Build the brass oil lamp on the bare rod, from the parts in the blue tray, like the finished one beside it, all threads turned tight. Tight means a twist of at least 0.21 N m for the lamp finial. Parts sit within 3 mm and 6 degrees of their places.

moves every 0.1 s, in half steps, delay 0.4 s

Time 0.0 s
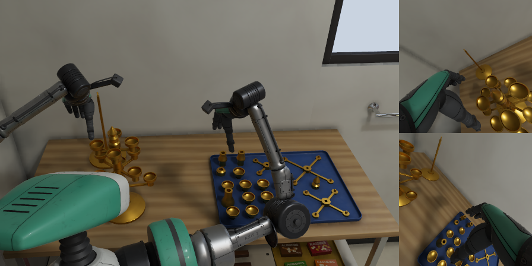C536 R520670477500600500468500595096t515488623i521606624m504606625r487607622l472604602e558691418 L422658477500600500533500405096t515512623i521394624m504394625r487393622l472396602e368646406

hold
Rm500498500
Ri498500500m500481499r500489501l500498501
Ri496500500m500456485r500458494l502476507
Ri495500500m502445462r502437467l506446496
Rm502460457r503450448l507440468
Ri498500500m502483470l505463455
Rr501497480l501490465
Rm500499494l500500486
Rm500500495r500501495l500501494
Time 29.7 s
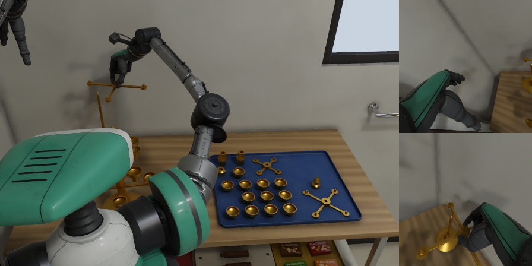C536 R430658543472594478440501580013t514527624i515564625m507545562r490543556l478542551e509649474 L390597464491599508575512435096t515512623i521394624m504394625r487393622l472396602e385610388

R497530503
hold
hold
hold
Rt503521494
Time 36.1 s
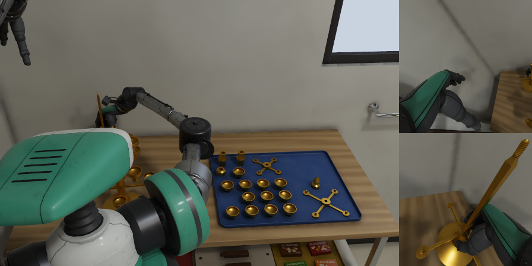C536 R414715545477594474427501568031t515515624i515578626m507544574r490540566l479539559e499672479 L390597464491599508575512435096t515512623i521394624m504394625r487393622l472396602e385609388

R582460497510476492500
R586486473515470490500e574490486
R585502458515466490500e584496481
R584508454515464490500e581500476
R583510451517464492500
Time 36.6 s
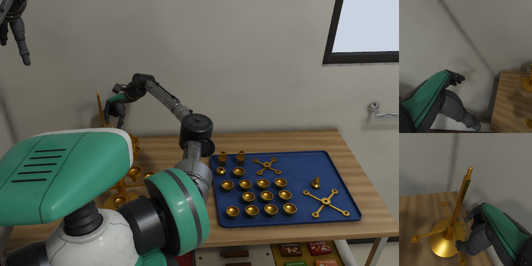C536 R426705550480595475423500563031t515515624i515578626m507544574r490540566l479539559e500669479 L390597464491599508575512435096t515512623i521394624m504394625r487393622l472396602e385609388

R581510451517464492500
R582510449516464494500
R581510451518464494500t500498500i500503500
R583510451518464496500t500496500i500504500
R583510451517464498500
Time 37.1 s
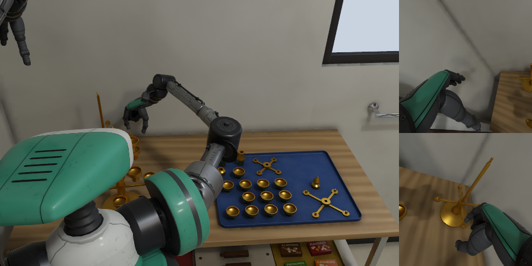C536 R448706540494599487407500537031t515515624i515578626m507544574r490540566l479539559e520668473 L390597464491599508575512435096t515512623i521394624m504394625r487393622l472396602e385610388

R584512450517464498500
R584512450517464498500
R585512450516466500500
R585510452516466502500
R585510452517464505500
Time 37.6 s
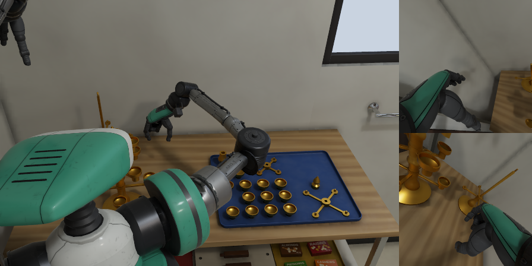C536 R469708528500600503400500506036t515512624i515581626m507544574r490540566l479539559e539670462 L390597464491599508575512435096t515512623i521394624m504394625r487393622l472396602e385610388

R585512452517464505500e544500433
R587512452515464504500e536502433
R584512454515464506500
R587512452514464508500
R587512452514466510500
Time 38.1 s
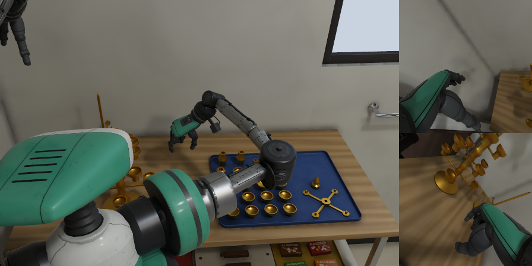C536 R491711516495598519403500475036t515511624i515582626m507544574r490540566l479539559e553668445 L390597464491599508575512435096t515512623i521394624m504394625r487393622l472396602e385610388

R586512454514466510500
R586514456514466510500
R582530457514466510500
R572546461510470511500
R548554475506480508500e503512490
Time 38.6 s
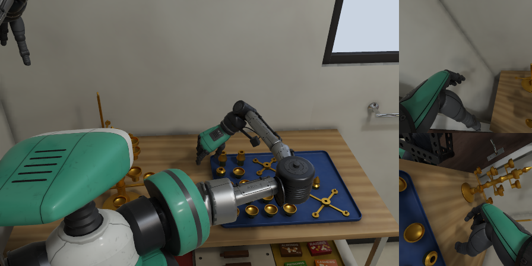C536 R510714505482594529414500449036t515511624i515582626m507544574r490540566l479539559e561668428 L390597464491599508575512435096t515512623i521394624m504394625r487393622l472396602e385610388

R521548491e500512500
R504530499
hold
R501500498
hold
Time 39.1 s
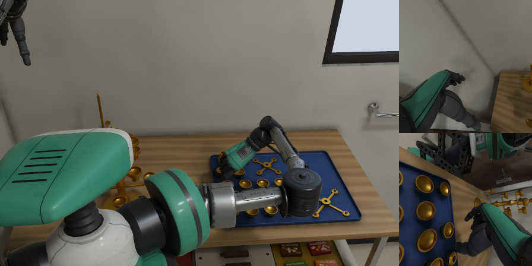C536 R529724495465588533430499428036t515511624i515582626m507544574r490540566l479539559e563670419 L390597464491599508575512435096t515512623i521394624m504394625r487393622l472396602e385610388

R501502498
R500518500
R500536500t500504500i500497500
R500542500t500509500i500492500
R498538499t500512500i500488500
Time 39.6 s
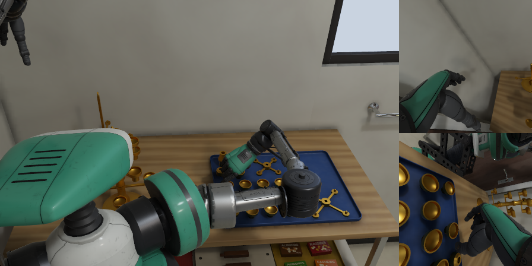C536 R529726495465588533430500428036t515511624i515582626m507544574r490540566l479539559e563670419 L390597464491599508575512435096t515512623i521394624m504394625r487393622l472396602e385610388

R500524500t500506499i500495499
Rt500498500i500498500
R501500498t501505499i501491498r500500499
Rt502514498i502484497m500500497r500500497l500501498
Rt502521496i502480495l501500497
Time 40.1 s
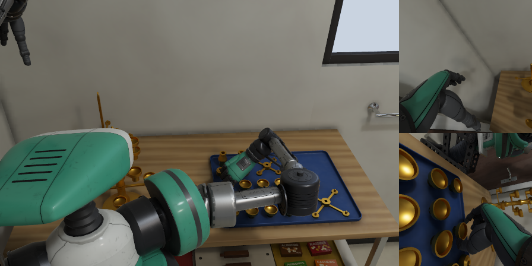C536 R529735495465588533430499428024t515520624i515573626m507544574r490540566l479539559e563671420 L390597464491599508575512435096t515512623i521394624m504394625r487393622l472396602e385610388

Rm500500497r500500497l501501497
Rt501521495i502480495m500500497r500500497l501501498
Rm500500497r500500497l500500498
Rm500500497r500500497l500500498
hold
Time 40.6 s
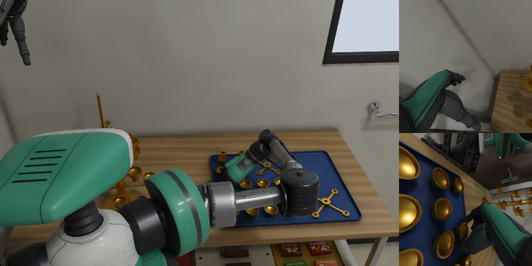C536 R529735495466588533430500428022t515520624i515571625m507544571r490540563l479539557e563671420 L390597464491599508575512435096t515512623i521394624m504394625r487393622l472396602e385610388

R500496500m500500497r500501497l500501498
R495478505
R487460511500502500500m500500497l500501498
R461456531500508500500m500501498r499501498
R435462551500516500500
R419470564500520500500
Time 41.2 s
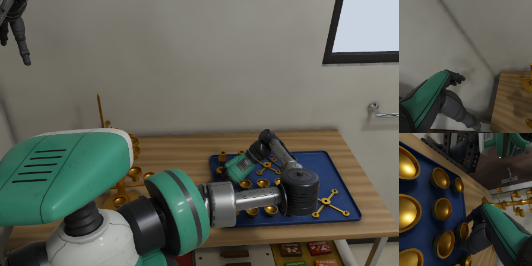C536 R529735495466588533430500428022t515520624i514571625m507544566r490540559l479540553e563671420 L390597464491599508575512435096t515512623i521394624m504394625r487393622l472396602e385610388

R416474569500520500500m500501499r500502499l500501499
R416478569500520500500
R416476569502522501500
R416476569502522501500
R413476570502522501500
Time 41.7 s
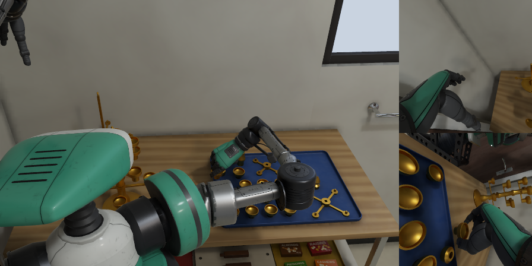C536 R518726505469588536424499435022t515520624i514571625m507545563r490542556l478541551e561670426 L390597464491599508575512435096t515512623i521394624m504394625r487393622l472396602e385610388

R413478570502522501500
R415476571502522501500
R416476569502522501500
R416476569502522501500
R415476571502522499500e445492560
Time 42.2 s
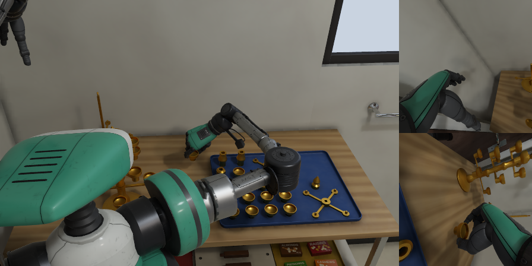C536 R498721521475588540414499449023t515520624i514571625m507545563r490543555l478542550e555670442 L390597464491599508575512435096t515512623i521394624m504394625r487393622l472396602e385610388

R413476570502520499500
R413474570502520501500t500519495
R412478568502522501500
R409478563502522499500
R403476553502522499500e418482543
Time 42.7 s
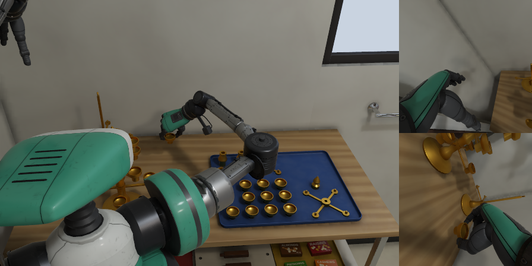C536 R475714541485589544405499468023t515521624i514571625m507545563r490543555l478542550e542670458 L390597464491599508575512435096t515512623i521394624m504394625r487393622l472396602e385610388

R398476542504522501500e420480537
R394476532504522499500e418480530
R392476525502520499500e408480528
R391476521502520501500e406480521
R394478520502520501500e401482513
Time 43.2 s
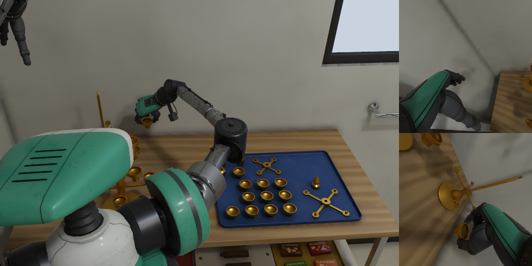C536 R452709558493589546401500486023t514520624i514571625m507545563r490543555l478542550e522667472 L390597464491599508575512435096t515512623i521394624m504394625r487393622l472396602e385610388

R400482519502518499500
R424496515502514499500
R452510508502510499500
R482512506
hold
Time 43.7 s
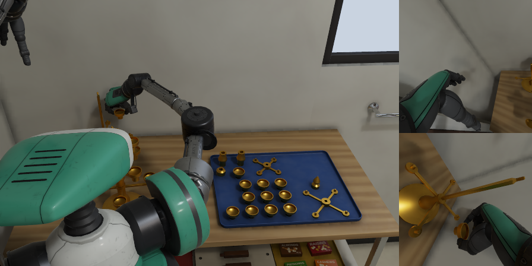C536 R427703564501589547400500502023t514520624i514571625m507545563r490543555l478542550e498662478 L390597464491599508575512435096t515512623i521394624m504394625r487393622l472396602e385610388

R502498501
R501498498502500501500
hold
hold
R499510502499500502500
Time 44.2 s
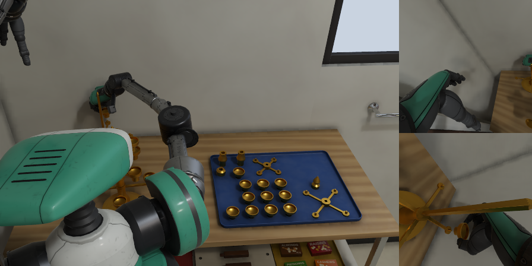C536 R413703567506588547401500511023t513520624i514571625m507545563r490543555l478542550e485662479 L390597464491599508575512435096t515512623i521394624m504394625r487393622l472396602e385610388

R501522502499500504500
R501526502
R502522501499500502500
R498520499
R498518499t501515497i503484496
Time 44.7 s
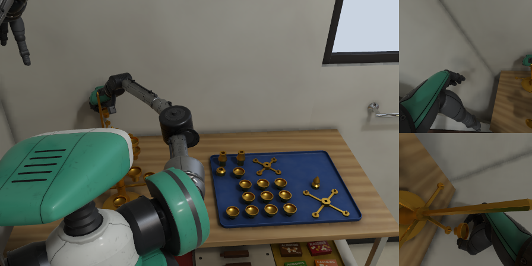C536 R413704568505588548401500511023t513520624i514571625m507545563r490543555l478542550e486662479 L390597464491599508575512435096t515512623i521394624m504394625r487393622l472396602e385610388

R498512499t500505499i501495499
Rt500499500i500501500
Rt500499500i499501500
Rt500498500i499502500
Rt500498500i500502500
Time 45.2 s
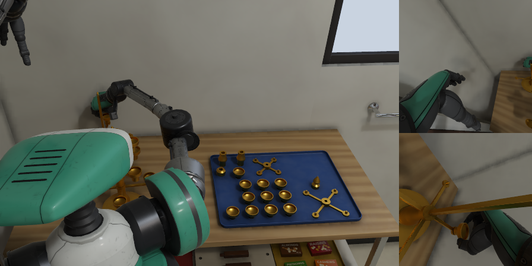C536 R413710568504588547401498511023t513520624i515571625m507545563r490543555l478542550e486666479 L390597464491599508575512435096t515512623i521394624m504394625r487393622l472396602e385610388

Rt500495500i500507500m500499502r500499501l500499501
Rt501493500i501508500m500499505r500499502l501497503
Rt501495500m500499506r500498506l500499504
Rm499500506r500499504l500500505
Rt501500500m499500506r500499507l501499505
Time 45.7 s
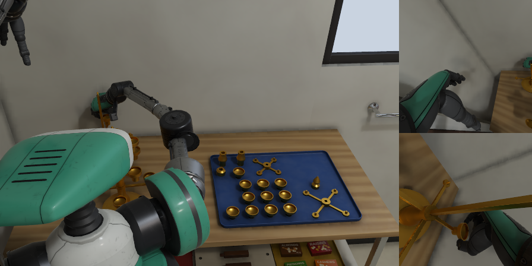C536 R413711568504588547401498511028t513517624i514574625m507545563r490543555l478542550e486666479 L390597464491599508575512435096t515512623i521394624m504394625r487393622l472396602e385610388

Rm500499505r500499505l501499504
Rr500499503l501499503
Rr500500502
Rr500500501
hold
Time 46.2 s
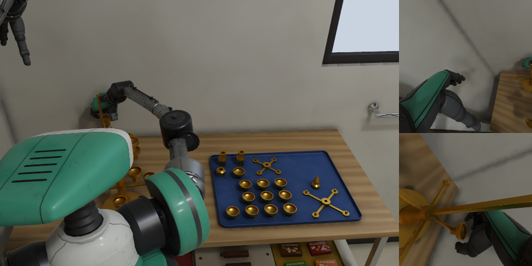C536 R413711568504588547401498511037t514511624i515582625m506544571r490541562l478540556e486666479 L390597464491599508575512435096t515512623i521394624m504394625r487393622l472396602e385610388

hold
R509480498498502499500
R524462496
R554454491494506500500
R583464484489510501500e577474497
R604472484485512502500e589478490
R608480483485512502500e586484487
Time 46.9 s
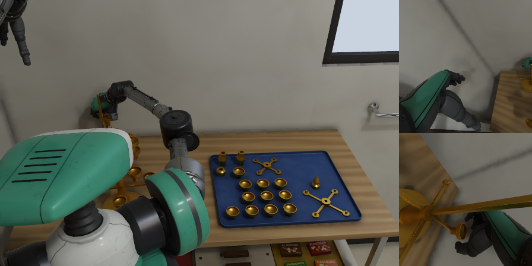C536 R413710568504588547401498512036t515512624i515582625m507543574r490540566l479539559e486665479 L390597464491599508575512435096t515512623i521394624m504394625r487393622l472396602e385610388

R608484481485514502500
R607488477485514502500
R607494470484514504500
R607498464484514504500
R604504459484514504500
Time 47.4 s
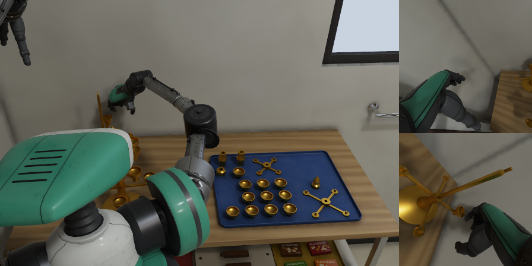C536 R434701564506592538402498520036t515512624i515582625m507543574r490540566l479539559e505660477 L390597464491599508575512435096t515512623i521394624m504394625r487393622l472396602e385610388

R601508454484514504500
R598514449484514504500
R595518444484514504500
R592522441484512504500
R590524439484512504500
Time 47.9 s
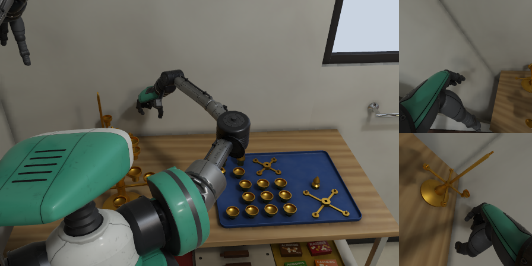C536 R461701555507596526405498532036t515512624i515582625m507543574r490540566l479539559e528662469 L390597464491599508575512435096t515512623i521394624m504394625r487393622l472396602e385610388

R589524438486514505500
R589524438486514507500
R589526437486512507500e544528427
R589526437486512507500e540534428 Le502504501
R589526438486514507500e534532424
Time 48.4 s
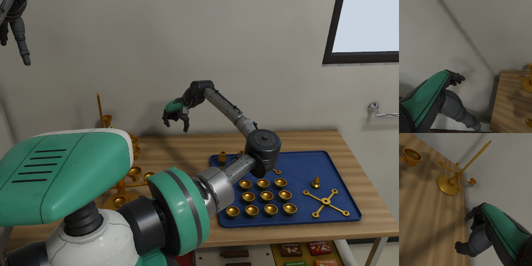C536 R485706540504599512410499544036t515512624i515582625m507543574r490540566l479539559e546668454 L390597464491599508575512435096t515512623i521394624m504394625r487393622l472396602e385610388

R589524438486514507500e528530427
R589526437486514507500
R591526437488512507500
R590524439487512509500
R589526438487514509500
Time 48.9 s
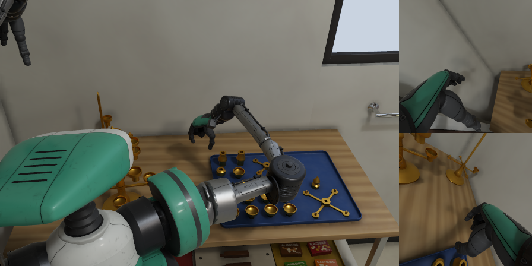C536 R506712525499600502415498553036t515512624i515582625m507543574r490540566l479539559e558675435 L390597464491599508575512435096t515512623i521394624m504394625r487393622l472396602e385610388

R586528440488514507500e505518441
R581528445490512508500e501520449
R560528460492508506500
R538528475495506503500
R516520488496502501500
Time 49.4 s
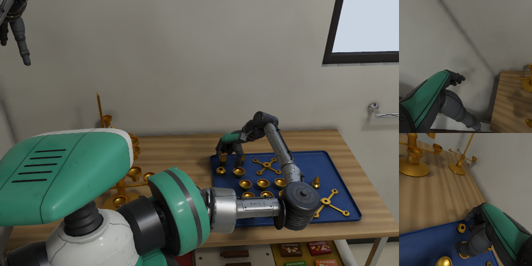C536 R531720506490599491423499564036t515512624i515582625m507543574r490540566l479539559e563681416 L390597464491599508575512435096t515512623i521394624m504394625r487393622l472396602e385610388

hold
R500500500
hold
R500502500
R500516500
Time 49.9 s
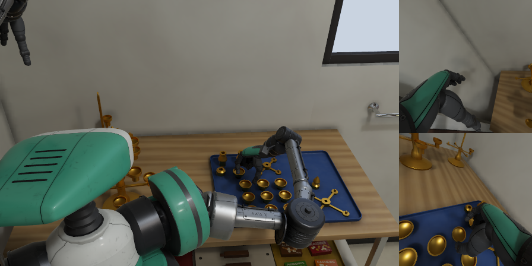C536 R544727497485598486428499570036t515512624i515582625m507543574r490540566l479539559e563684407 L390597464491599508575512435096t515512623i521394624m504394625r487393622l472396602e385610388

R498532499t500503500i500497500
R498540499t500509500i500492500
R500538500t500512500i500488500
R500522500t500504500i500496500
Rt500499500i500499500
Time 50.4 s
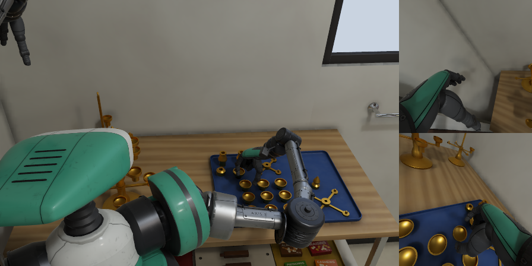C536 R544729497485598485428499569036t515512624i515582625m507543574r490540566l479539559e563684407 L390597464491599508575512435096t515512623i521394624m504394625r487393622l472396602e385609388

Rt501504500i501492499
R501500498t501513498i502485497m500500497r500500497l500500498
Rt501520496i502480495l501500497
Rm500500497r500500497
R500500500t501521495i502480494m500500497r500500497l501501497
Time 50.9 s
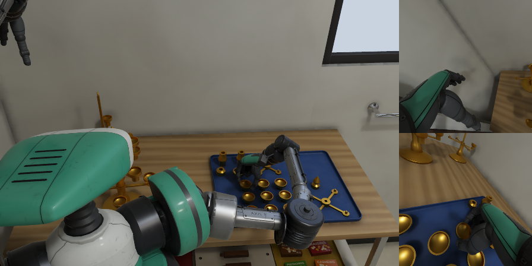C536 R544735497485598485428499569025t515519624i515574626m507543574r490540566l479539559e563685407 L390597464491599508575512435096t515512623i521394624m504394625r487393622l472396602e385609388

Ri503480495m500500497r500500497
Rm500500497r500500497l500500498
Rm500500497r500500497l500500498
hold
Rm500500497r500501498l500501498
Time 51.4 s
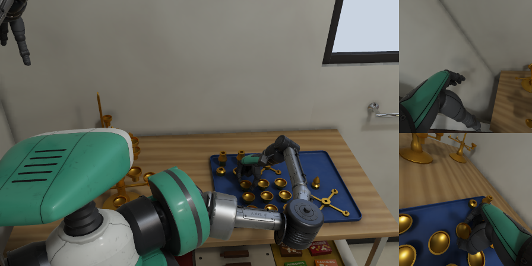C536 R544735497485598485428499570022t515520624i515571625m507543569r490540561l479540555e563685407 L390597464491599508575512435096t515512623i521394624m504394625r487393622l472396602e385610388

hold
R498500499
Rm500501499r499501499l500501499
hold
hold
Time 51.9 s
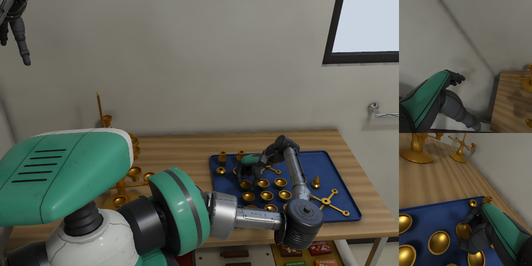C536 R544735497485598485428499570022t515521624i515571625m507543565r490541558l479540552e563685407 L390597464491599508575512435096t515512623i521394624m504394625r487393622l472396602e385610388

R491482502t502520496m500501499r500501499
R478464505500496500500
R447454511500490500500e500498516
R418458514500486500500
R398464519500482500500
R392472519500482500500
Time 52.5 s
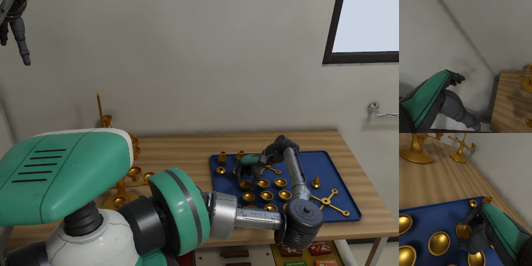C536 R543734497485598485428499570022t515521624i515571625m507544563r490542557l478541551e563685407 L390597464491599508575512435096t515512623i521394624m504394625r487393622l472396602e385610388

R392476519500482500500
R392476519500480500500
R392474519500480500500
R392474519501480502500
R392474519501482502500
